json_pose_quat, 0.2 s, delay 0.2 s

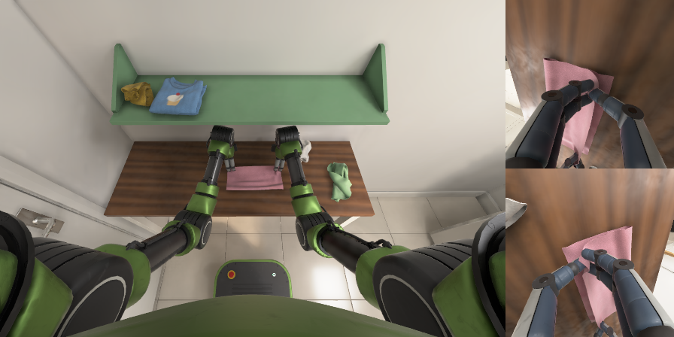R 576 -119 839, -30 7 -95, -95 9 30, 0, tips 0 -10 144, 12 -3 145, -12 -2 146. L 579 103 838, -30 -7 -95, 95 9 -30, 0, tips 0 7 145, 12 -2 146, -12 -1 146. Base. Camera 104 0 1614, 52 0 -85, 0 -100 0
{"right": {"position": [0.576, -0.119, 0.839], "rotation": [0.088, 0.663, -0.732, -0.128], "gripper": 0.000, "thumb": [0.000, -0.010, 0.144], "index": [0.012, -0.003, 0.145], "middle": [-0.012, -0.002, 0.146]}, "left": {"position": [0.579, 0.103, 0.838], "rotation": [0.087, -0.662, -0.733, 0.129], "gripper": 0.000, "thumb": [0.000, 0.007, 0.145], "index": [0.012, -0.002, 0.146], "middle": [-0.012, -0.001, 0.146]}, "base": [0.000, 0.000, 0.000]}

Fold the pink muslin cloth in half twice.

{"right": {"position": [0.582, -0.119, 0.834], "rotation": [0.105, 0.660, -0.730, -0.142], "gripper": 0.001, "thumb": [0.000, 0.011, 0.133], "index": [0.012, -0.017, 0.137], "middle": [-0.012, -0.018, 0.137]}, "left": {"position": [0.585, 0.103, 0.833], "rotation": [0.104, -0.659, -0.731, 0.144], "thumb": [0.000, -0.014, 0.133], "index": [0.012, 0.015, 0.137], "middle": [-0.012, 0.017, 0.137]}}
